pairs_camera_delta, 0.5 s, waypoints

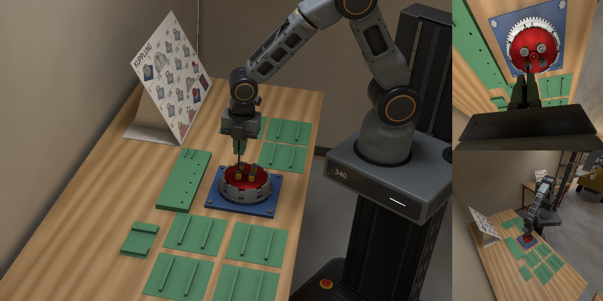R 37 -8 1668, -3 83 56, 97 15 -18, 4. Base. Camera 1088, 4 -83 -56

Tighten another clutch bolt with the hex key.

position x=+0 y=+0 z=+0 rotation rx=+0.2 ry=-2.8 rz=-1.9 grip=-4 | base forward=+0 left=+0 turn_left=+0.0
